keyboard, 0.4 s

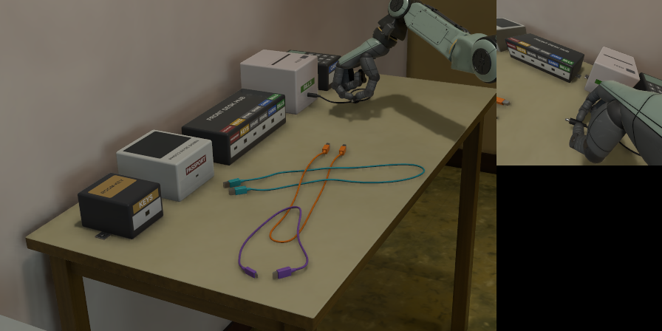R 235 752 1991, -6 94 -34, -89 11 45, 0, tips 23 41 129, 26 65 131, 8 54 76, -14 52 68. Base. Camera 805, -2 42 91, 100 5 0

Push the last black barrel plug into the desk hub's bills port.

> a29 r10 s4 e16 l2
